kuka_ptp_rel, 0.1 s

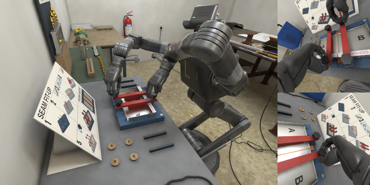R joints 113 34 -90 97 88 -59 20, 566 -43 900, 0 0 -100, 69 72 0, 31, tips 15 23 124, 24 69 125, 6 69 125, -10 42 56, -22 42 51. L joints 145 13 -107 129 93 -87 136, 377 39 900, 0 0 -100, -90 -44 0, 31, tips 15 -23 124, 24 -69 126, 6 -70 125, -10 -42 56, -22 -42 51. Torso joints 149. Base. Camera 678 658 1353, -28 -79 -55, -95 32 2

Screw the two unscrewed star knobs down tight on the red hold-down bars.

R: PTP_REL {A1 1.79, A2 -1.54, A3 -1.83, A4 1.71, A5 -4.77, A6 -3.80, A7 13.71}
R: GRIP(15.8)
R: SET_thumb({thumb_x 0.7, thumb_y -0.8, thumb_z 1.0})
L: PTP_REL {A1 -0.94, A2 4.17, A3 0.24, A4 2.52, A5 -4.40, A6 3.86, A7 -8.89}
L: GRIP(16.2)
L: SET_ring({ring_x -1.0, ring_y -0.8, ring_z -0.8})
